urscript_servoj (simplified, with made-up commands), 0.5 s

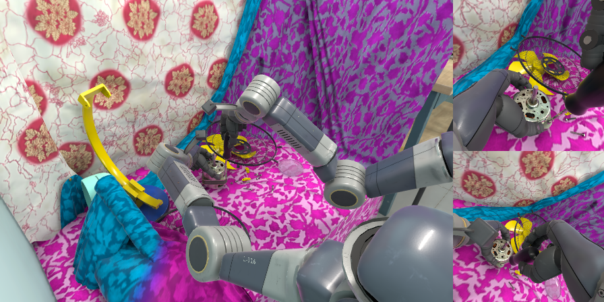R joints -22 56 -11 77 -23 -101 47, 611 -27 192, 13 3 -99, 89 -44 10, 21, tips 15 28 123, 24 65 124, 6 64 124, -10 40 65, -21 39 58. L joints 3 63 -33 28 77 -60 -14, 675 -16 60, -28 -59 -76, -90 43 0, 68, tips 15 -6 125, 24 -88 126, 7 -89 126, -11 -43 56, -22 -42 51. Torso joints 478. Camera 73 441 675, 61 -52 -59, -66 -75 -2
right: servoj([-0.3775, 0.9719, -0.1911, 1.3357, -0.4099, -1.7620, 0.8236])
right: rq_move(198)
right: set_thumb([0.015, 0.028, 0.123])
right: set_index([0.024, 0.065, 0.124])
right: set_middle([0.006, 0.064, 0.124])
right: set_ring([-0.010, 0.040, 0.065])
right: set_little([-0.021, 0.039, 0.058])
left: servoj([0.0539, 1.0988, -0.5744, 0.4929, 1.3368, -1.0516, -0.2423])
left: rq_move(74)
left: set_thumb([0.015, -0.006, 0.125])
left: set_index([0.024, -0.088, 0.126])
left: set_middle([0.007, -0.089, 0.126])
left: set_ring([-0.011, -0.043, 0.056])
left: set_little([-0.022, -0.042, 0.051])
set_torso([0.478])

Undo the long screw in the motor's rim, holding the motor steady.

right: rq_move(241)
right: set_thumb([0.016, 0.045, 0.119])
right: set_index([0.023, 0.056, 0.123])
right: set_middle([0.006, 0.054, 0.121])
right: set_ring([-0.010, 0.040, 0.059])
right: set_little([-0.020, 0.040, 0.055])
left: servoj([0.0540, 1.0997, -0.5754, 0.4930, 1.3355, -1.0525, -0.2406])
left: rq_move(113)
left: set_thumb([0.017, -0.049, 0.116])
left: set_index([0.022, -0.067, 0.124])
left: set_middle([0.006, -0.066, 0.121])
left: set_little([-0.021, -0.041, 0.051])
